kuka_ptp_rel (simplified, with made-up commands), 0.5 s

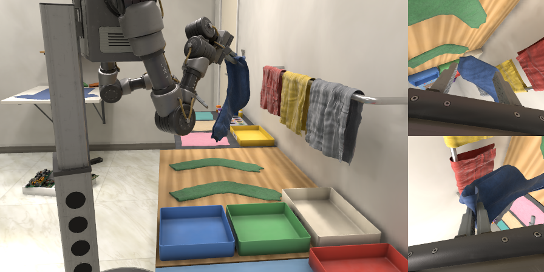R joints 15 -5 -25 141 -20 -95 121, 485 -50 459, 82 33 -47, -49 -5 -87, 6. L joints -2 24 -3 114 -66 -18 165, 424 145 225, 41 -76 -50, 78 1 63, 67. Torso joints 943. Base. Camera -136 -1211 537, 38 88 -28, 92 -39 1

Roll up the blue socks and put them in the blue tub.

R: PTP_REL {A1 4.37, A2 2.24, A3 0.77, A4 -1.57, A5 -12.42, A6 -3.74, A7 17.93}
R: GRIP(3.4)
L: PTP_REL {A1 -4.78, A2 -10.08, A3 -2.03, A4 5.26, A5 8.69, A6 -14.56, A7 0.87}
L: GRIP(77.3)
